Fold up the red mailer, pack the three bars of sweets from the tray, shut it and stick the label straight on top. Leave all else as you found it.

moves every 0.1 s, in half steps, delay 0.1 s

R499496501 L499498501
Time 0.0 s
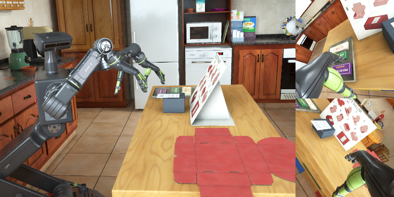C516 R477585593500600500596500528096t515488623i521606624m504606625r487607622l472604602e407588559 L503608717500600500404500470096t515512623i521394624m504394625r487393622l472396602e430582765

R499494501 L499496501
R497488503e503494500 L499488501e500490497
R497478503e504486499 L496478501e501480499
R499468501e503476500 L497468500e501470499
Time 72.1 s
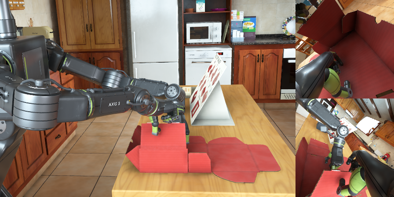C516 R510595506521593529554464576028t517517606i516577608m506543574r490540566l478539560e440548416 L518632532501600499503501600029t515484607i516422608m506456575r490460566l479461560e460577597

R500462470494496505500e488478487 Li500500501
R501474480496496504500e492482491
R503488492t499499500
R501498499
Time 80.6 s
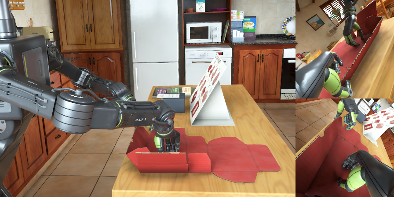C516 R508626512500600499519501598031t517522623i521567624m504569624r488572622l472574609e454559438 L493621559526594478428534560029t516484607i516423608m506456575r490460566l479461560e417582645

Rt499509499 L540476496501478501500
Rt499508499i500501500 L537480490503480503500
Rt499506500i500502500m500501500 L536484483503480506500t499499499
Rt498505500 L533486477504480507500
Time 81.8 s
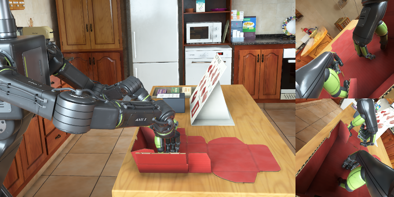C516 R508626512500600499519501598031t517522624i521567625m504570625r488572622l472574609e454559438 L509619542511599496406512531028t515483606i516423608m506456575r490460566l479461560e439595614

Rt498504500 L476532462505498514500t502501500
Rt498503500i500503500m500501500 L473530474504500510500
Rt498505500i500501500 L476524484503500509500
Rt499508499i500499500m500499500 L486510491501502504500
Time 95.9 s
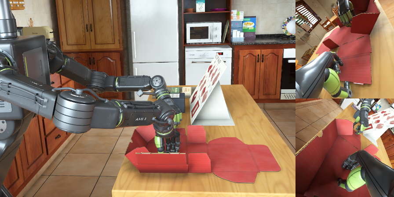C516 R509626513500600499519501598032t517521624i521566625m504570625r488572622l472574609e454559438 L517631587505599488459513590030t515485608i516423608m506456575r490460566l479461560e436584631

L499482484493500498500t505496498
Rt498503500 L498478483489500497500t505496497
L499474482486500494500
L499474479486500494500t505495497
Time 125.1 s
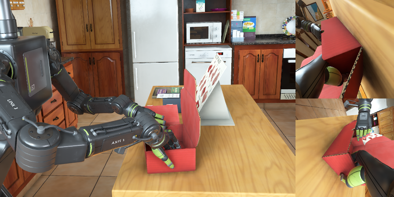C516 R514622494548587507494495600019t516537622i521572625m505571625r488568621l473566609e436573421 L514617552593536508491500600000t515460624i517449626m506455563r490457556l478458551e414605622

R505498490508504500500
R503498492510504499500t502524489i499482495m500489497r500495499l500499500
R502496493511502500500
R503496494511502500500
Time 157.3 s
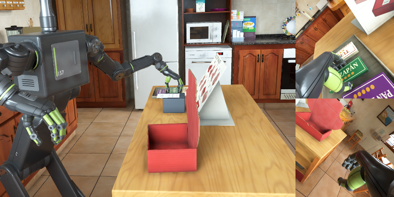C516 R433578446514599501599486506034t515523624i520572626m504572626r487572621l473574609e337534476 L534625742500600500401500511045t515483624i521424625m504423625r487423622l472427609e451585704

L500470500
L500444500
L499422499
L497408497
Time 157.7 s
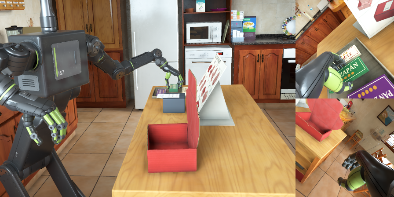C516 R434578446514599501599486506034t515523624i520572626m504572626r487572621l473574609e337534476 L534617742500600500401500510045t516483624i521424625m504423625r487423622l472427609e450583705

L497406491
L494412467
L491422440500498500500
L485450410
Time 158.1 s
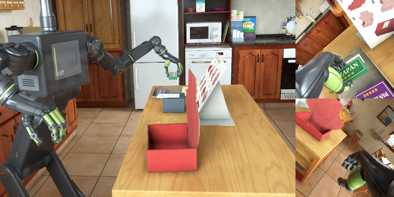C516 R434578446514599501599486506034t515523624i520572626m504572626r487572621l473574609e337534476 L533598738500600500401500510045t516483624i521424625m504423625r487423622l472427609e450578708

L480478388e471538486
L479494378499498501500e469540482
L479498375
L480502373499498501500
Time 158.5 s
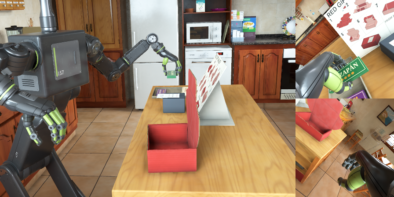C516 R434578446514599501599486506034t515523624i520572626m504572626r487572621l473574609e337534476 L529593714500600501400500508045t516483624i521424625m504423625r487423622l472427609e445585705

L480502373t500477495m501507498r501503500
L480500373499498501500
L480500373
L482500375499498501500
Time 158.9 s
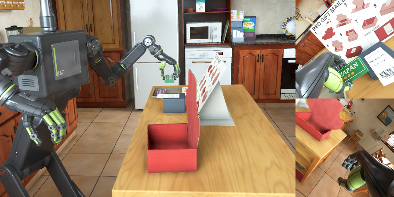C516 R434578446514599501599486506034t515523624i520572626m504572626r487572621l473574609e337534476 L525594690500600501400500507045t515483624i521424625m504423625r487423622l472427609e442591701

L480500376
L480500376
L480500376500498500500
L481498381e561468503
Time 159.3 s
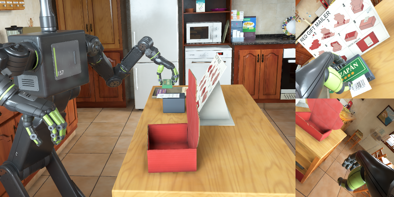C516 R433578446514599501599486506034t515523624i520572626m504572626r487572621l473574609e337534476 L519594659500600501400500506045t515483624i521424625m504423625r488423622l472427609e448592699

L483498385497498500500e573436517
L482500390e582440500
L482500393499498501500e588484453
L482500396e582524415
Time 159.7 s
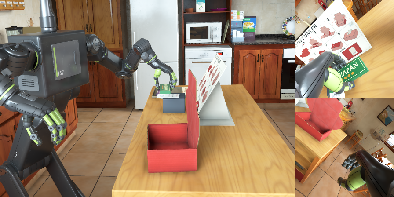C516 R434578446514599501599486506034t515523624i520572626m504572626r487572621l473574609e337534476 L515595634500600501400500504045t515483624i521424625m504423625r488423622l472427609e463582699

L484498398e571534400
L484498400497500500500e571502415
L483496403497498500500e580456436
L483498409e581430443
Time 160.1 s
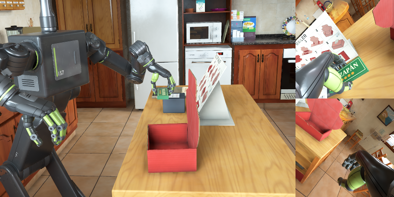C516 R434579445514599501599486506034t515523624i520572626m504572626r487572621l473574609e337534476 L512595611500600500400500503045t515483624i521424625m504423625r488423622l472427609e480585680

L483500406500498500500e579424429
L482500393e573428405
L483498382499498501500e559440385
L486498376e541450374
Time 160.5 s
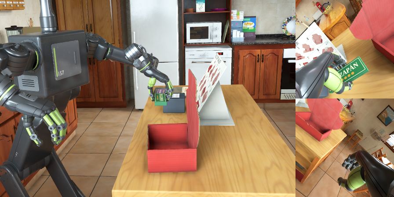C516 R434578446514599501599486506034t515523624i520572626m504572626r487572621l473574609e337534476 L508595589500600500400500501045t515483624i521424625m504423625r488423622l472427609e497571664

L490500375e528446375
L498500375e519432383
L508498380e507434387
L515498382e490462386
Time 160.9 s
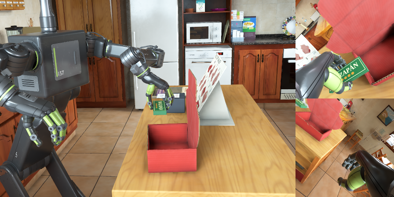C516 R434579445514599501599486506034t515523624i520572626m504572626r487572621l473574609e337534476 L507596561500600501400500501045t515483624i521424625m504423625r488423622l472427609e504558637

L520500380e477484387
L524502379499500499500e467488389
L522510386e460492395
L517530407497500500500
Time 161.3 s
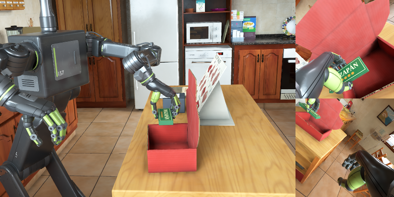C516 R434578445514599501599486506034t515523624i520572626m504572626r487572621l473574609e337534477 L512597534500600501400500500045t515483624i521424625m504423625r488423622l472427609e500552613

L512552434
L507568469
L502576496
L501576507
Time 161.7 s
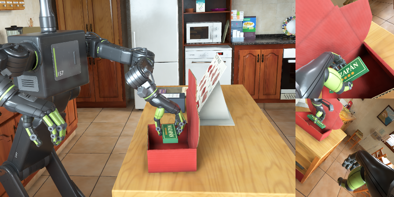C516 R434578445514599501599486506034t515523624i520572626m504572626r487572621l473574609e337534477 L514609521500600500400500500045t515483624i521424625m504423625r488423622l472427609e492555599

L500570506
L500556503
L499542501e489516491
L499528501
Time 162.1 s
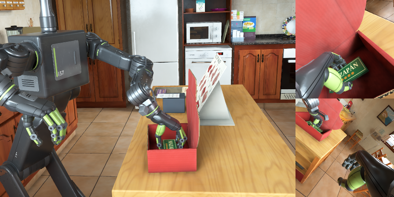C516 R434578445514599501599486506034t515523624i520572626m504572626r487572621l473574609e337534477 L514624522500600500400500500045t515483624i521424625m504423625r488423622l472427609e489564599

L498516504
hold
hold
hold
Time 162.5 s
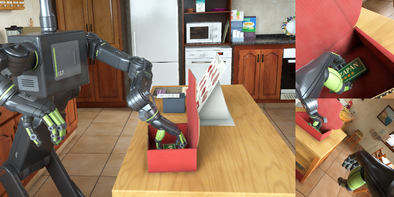C516 R434578445514599501599486506034t515523624i520572626m504572626r487572621l473574609e337534477 L514627522500600500400500500045t515483624i521424625m504423625r488423622l472427609e489565599

hold
L500500503t500486498i500508499m500504499r500502500
Lt500498500i500501500m500501500r500501500
Lt500502500i500498500m500498500r500498500l500498500
Lt500503500i500496500m500496500r500496500l500496500
Lt500507500i500492500m500492500r500491500l500489500
Lt500509500i500489500m500489500r500492500l500486500
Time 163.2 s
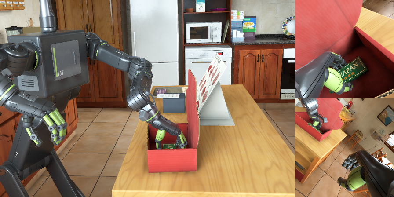C516 R434578445514599501599486506034t515523624i520572626m504572626r487572621l473574609e337534477 L514627522500600500400500500050t515486624i521422625m504421625r488421622l472425609e489565599

Lt500506500i500490500m500490500
Lt500502500i499493500m500493500
Li499500500
Lt500499500i500503500
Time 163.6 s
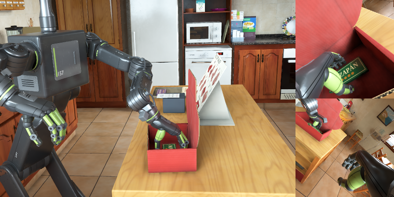C516 R434578445514599501599486506034t515523624i520572626m504572626r487572621l473574609e337534477 L514627522500600500400500500068t515494625i521410626m504411625r487413622l472411609e489565599

L498492504i500501500m499499500
L498480504t500494500i500501500m500501500
L500460503500500500500t500485499i500505500m500505500
L499432501t501478498i500510500m500508500
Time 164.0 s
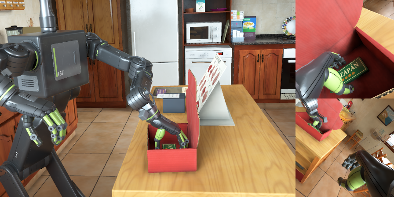C516 R434578445514599501599486506034t515523624i520572626m504572626r487572621l473574609e337534477 L514625522500600500400500500066t515492625i521412626m504410625r487413622l472411609e489565599

L497408506t500506500i501500500m500502500
L495396513i500496500e518448505
L495402535e528446524
L489430573e538472558
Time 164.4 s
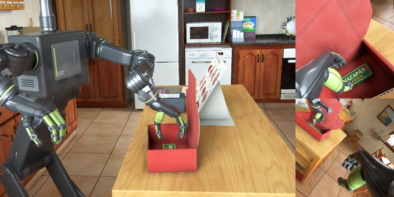C516 R434578445514599501599486506034t515523624i520572626m504572626r487572621l473574609e337534477 L514611522500600500400500500053t516483624i521417626m504415625r487413622l472411609e493556601

L484460608e544492591
L482480627
L484488630e533492609
L486494631e526474610
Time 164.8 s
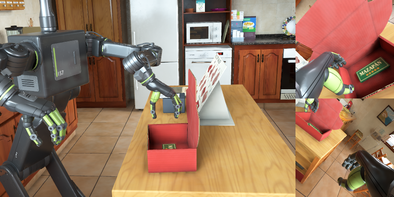C516 R434578445514599501599486506034t515523624i520572626m504572626r487572621l473574609e337533477 L511597543501600499400501500064t515492624i521414626m504414625r487413622l472411609e502552619

L490494630e519458617
L498498630e507470622
L508502632501502501500e494482631
L520506632
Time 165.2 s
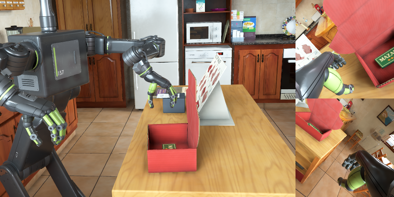C516 R434578445514599501599486506034t515523624i520572626m504572626r487572621l473574609e337533477 L509596570501600499400501500064t515492624i521414626m504414625r487413622l472411609e506546645

L527504631501502501500
L531504627501504501500
L533506626
L531506624500502500500
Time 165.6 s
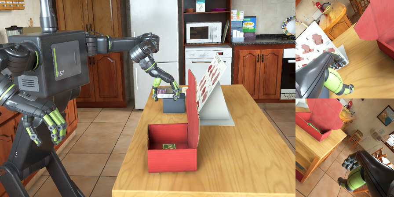C516 R434578446514599501599486506034t515523624i520572626m504572626r487572621l473574609e337534476 L515597598500600500400500503064t515492624i521414626m504414625r487413622l472411609e498545676

L531504627500502500500
L531504627500502500500
L531506627500502500500
L531506627500504500500
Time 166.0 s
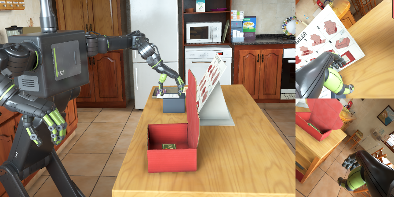C516 R434578446514599501599486506034t515523624i520572626m504572626r487572621l473574609e337534476 L522598625499600500400499505064t515492624i521414626m504414625r487413622l472411609e479544702

L531504627
L533504626500502497500
L533504626500502497500
L533504626500502500500e437494526
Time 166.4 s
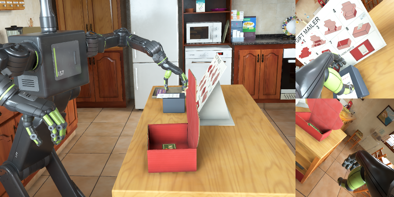C516 R434578446514599501599486506034t515523624i520572626m504572626r487572621l473574609e337534476 L529600652500600500400500507064t515492624i521414626m504414625r487413622l472411609e459540715

L533504626500502500500e447496517
L531506624499504499500
L531506624
L533504623501502499500
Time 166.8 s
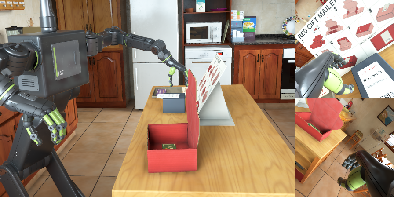C516 R434578446514599501599486506034t515523624i520572626m504572626r487572621l473574609e337534476 L536601676500600500400500509064t515492624i521414626m504414625r487413622l472411609e447538719

L531504624501504499500
L531506624
L533504623501504499500e526514495
L533504623e536518491
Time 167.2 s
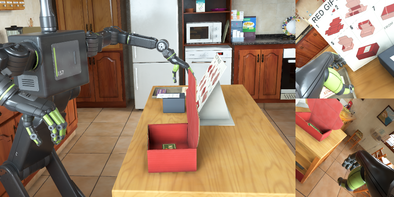C516 R434578446514599501599486506034t515523624i520572626m504572626r487572621l473574609e337534476 L544603707500600499401500511064t515492624i521414626m504414625r487413622l472411609e447538719

L531504618501502499500e551516485
L526506607500502500500
L521502587501502499500
L515498560
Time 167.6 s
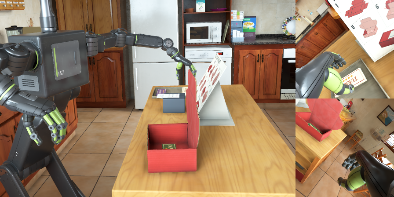C516 R434578446514599501599486506034t515523624i520572626m504572626r487572621l473574609e337534476 L551604732499600499401500513064t515492624i521414626m504414625r487413622l472411609e458541715

L509498536
hold
hold
hold
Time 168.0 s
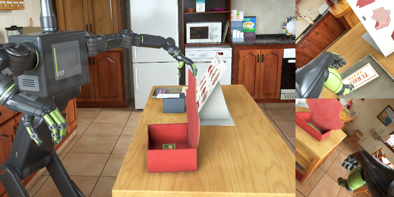C516 R434578446514599501599486506034t515523624i520572626m504572626r487572621l473574609e337534476 L553604741500600500401500514064t515492624i521414626m504414625r487413622l472411609e465542712

hold
hold
L499496501500502500500
hold
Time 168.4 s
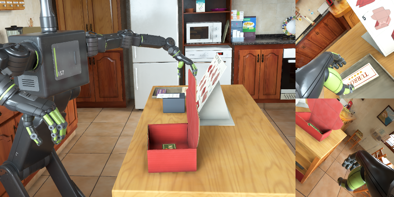C516 R434578446514599501599486506034t515523624i520572626m504572626r487572621l473574609e337534476 L553604741500600500401500514064t515492624i521414626m504414625r487413622l472411609e465542712

hold
hold
L497510497t500502500i500499500m500498500r500498499l500499500
L497526497500498500500
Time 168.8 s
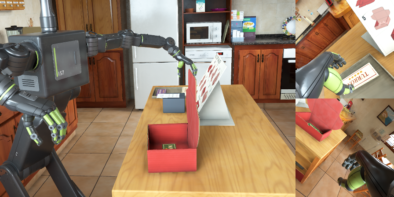C516 R434578446514599501599486506034t515523624i520572626m504572626r487572621l473574609e337534476 L553604741500600500401500514064t515492624i521413626m504414625r487413622l472411609e466542711

L497550497r500499500
L497568497500498500500
L497566497
L499556499501498499500
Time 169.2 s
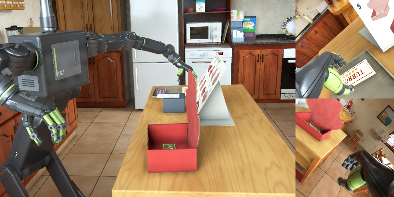C516 R434578446514599501599486506034t515523624i520572626m504572626r487572621l473574609e337534476 L552617740500600500401500513067t515494624i521413626m504412625r487412622l472410609e468544710

L500540500
L497528500
L497514500
hold
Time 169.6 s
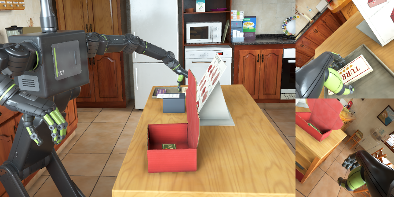C516 R434578446514599501599486506034t515523624i520572626m504572626r487572621l473574609e337534476 L552625740500600500401500512067t515494624i521413626m504412625r487412622l472410609e472548707

hold
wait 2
Lt500494500i500505500m500506500r500506500l501504500
Lt500488500i500511500m500512500r500512500l501511500
Lt500488500i500511500m500512500r500512500l500511500
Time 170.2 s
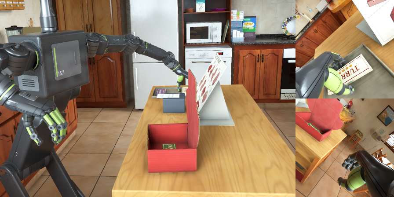C516 R434578446514599501599486506034t515523624i520572626m504572626r487572621l473574609e337534476 L552625740500600500401500512065t515493624i521414626m504413625r487413622l472412609e472548707

Lt500489500i500511500m500511500r500511500l500510500
Lt500496500i500501500m500499500r500501500l500502500
Lt500485498i500503499m500499499r500502499
Lt501475495i500507498m500501498r500502499
